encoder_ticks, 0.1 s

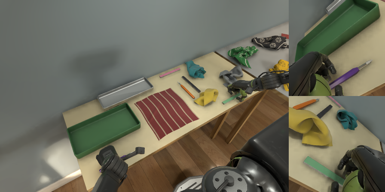R joints -49 98 11 127 24 -40 80, 371 -353 792, 0 0 -100, 100 -3 0, 16, tips 17 25 106, 17 69 108, 6 44 74, -10 40 66, -22 39 59. L joints 65 89 -99 124 -149 41 -114, 374 371 787, -1 0 -100, -100 -3 1, 15, tips 17 -26 106, 17 -68 107, 6 -43 74, -10 -40 66, -22 -39 60. Torso joints 377. Base. Camera 53 390 1515, 59 -32 -74, -50 -87 -2
1494,3166,2172,3497,2323,1592,2964,16,17,25,106,17,69,108,6,44,74,-10,40,66,-22,39,59,2790,3061,924,3463,356,2511,755,15,17,-26,106,17,-68,107,6,-43,74,-10,-40,66,-22,-39,60,377,0,0,2048

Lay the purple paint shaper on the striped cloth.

1492,3168,2174,3496,2323,1593,2966,17,18,25,107,17,69,107,6,44,74,-10,40,67,-21,39,59,2789,3060,923,3462,355,2511,756,15,17,-26,106,17,-68,107,6,-44,75,-10,-40,67,-21,-39,60,377,0,0,2048
